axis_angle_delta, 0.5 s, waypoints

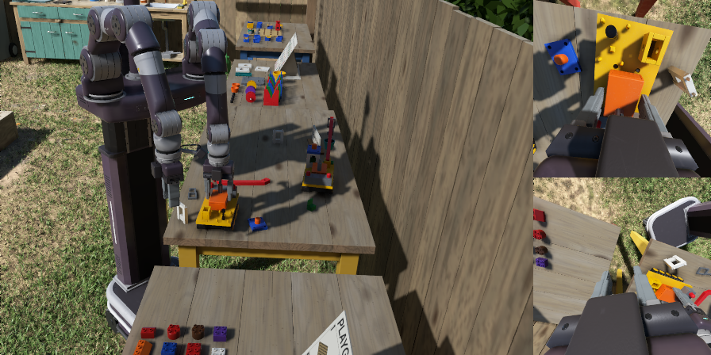R 467 -223 1005, -1 1 -100, -96 28 1, 41. L 378 18 888, 0 0 -100, -75 -66 0, 63. Base. Camera 1461 -848 1677, -63 63 -46, 69 72 4

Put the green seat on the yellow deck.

right position: 0.0 0.0 0.0; rotation: -0.98 -0.22 0.00 0.1
left position: 0.0 0.0 2.7
base: 0.0 0.0 0.0
